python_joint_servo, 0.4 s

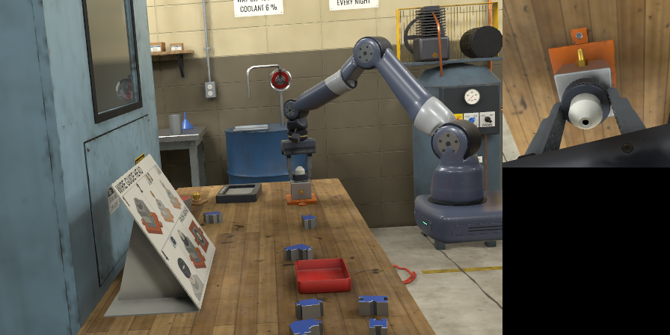R joints 38 49 66 0 65 44, 490 -339 91, 0 0 -100, 99 14 0, 53. Torso joints 515. Base. Camera 616 1796 476, 2 -99 -16, -100 -1 -7
arm.servo_j([0.666, 0.848, 1.156, 0.000, 1.137, 0.763])
arm.gripper.move(0.053)
torso.move(0.515)
base.move(0.000, 0.000, 0.000)

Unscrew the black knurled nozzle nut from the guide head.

arm.servo_j([0.663, 0.842, 1.167, 0.000, 1.132, -0.136])
arm.gripper.move(0.043)
